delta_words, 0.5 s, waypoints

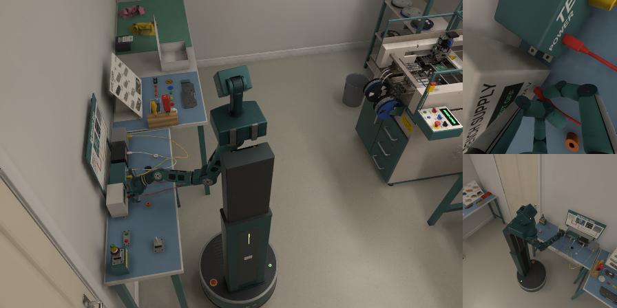R -584 1706 1184, -55 83 -10, 82 56 15, 23, tips 0 29 106, 13 8 137, -13 8 136. Base. Camera 2606, -1 75 66, 100 1 0

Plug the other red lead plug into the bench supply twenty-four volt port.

R left 8 up 2 near 1 tipaway 0 open 1t500500500i473485471m527485472 B500500500
